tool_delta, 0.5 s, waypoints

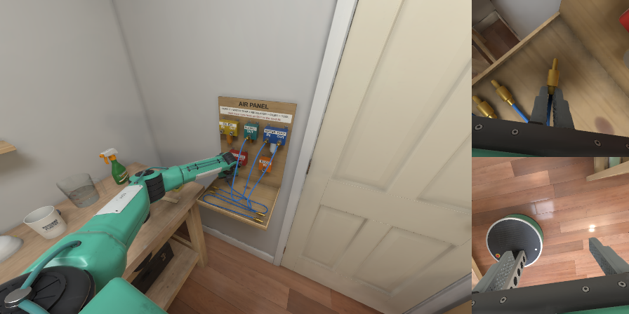R 536 363 3, 0 100 0, 90 0 -43, 110. L -53 621 743, -9 91 40, 97 -1 24, 9. Base. Head 26 32. Camera 669, 0 53 85, 100 0 0

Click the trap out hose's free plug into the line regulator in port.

R500500500500500500500 L499482458482500540491 B500500500
